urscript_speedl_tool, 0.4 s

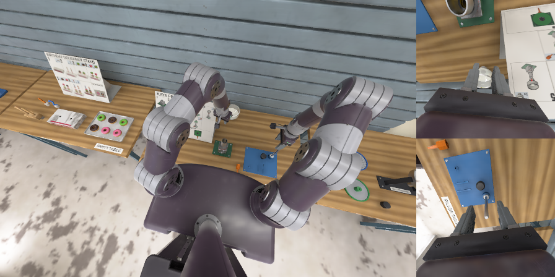R 398 717 327, -1 100 0, 21 0 98, 50. L 93 725 488, 13 97 21, -85 0 52, 30. Base. Camera 1688, 0 90 45, 100 0 0

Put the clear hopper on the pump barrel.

speedl(in_tool([-0.069, 0.003, -0.005, -0.01, 0.00, 0.01]), a=5) # right
rq_move(120) # right
speedl(in_tool([-0.189, -0.051, 0.106, 0.06, -0.19, 0.20]), a=5) # left
rq_move(173) # left
set_base([0.000, 0.000, 0.000])
